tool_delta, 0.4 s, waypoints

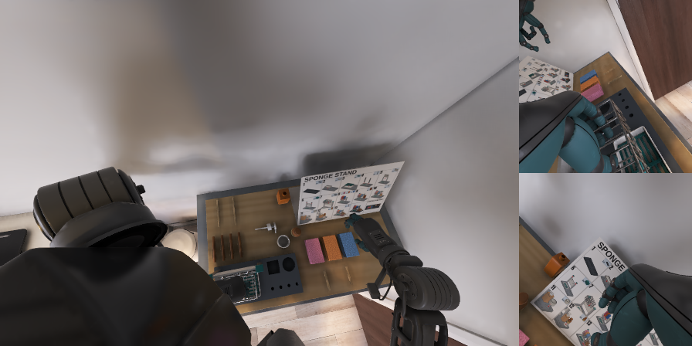R 305 588 39, 14 99 9, -28 -4 96, 35, tips 15 22 124, 24 71 125, 6 72 125, -10 40 66. L -79 719 -138, 2 100 -5, -97 1 -23, 21, tips 15 -28 124, 23 -67 125, 6 -61 124, -10 -43 56. Base. Camera 888, 0 92 39, 100 0 0

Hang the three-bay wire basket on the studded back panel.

R500500501500500500499t500500500i500500500m500500500r500500500 L500500500500500500520t500512500i500488500m500486501r500501502 B500500500
